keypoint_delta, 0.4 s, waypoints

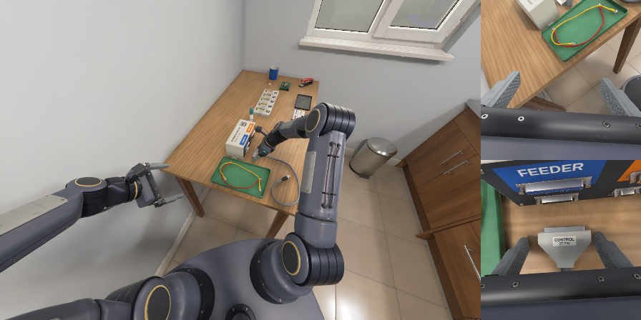R 92 676 592, -44 88 16, 35 0 94, 89. L -236 475 291, 47 66 59, 50 35 -79, 110. Camera 692, 0 78 63, 100 0 0

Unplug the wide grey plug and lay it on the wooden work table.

R521434476501500500501500500 L500501500500499500500499500
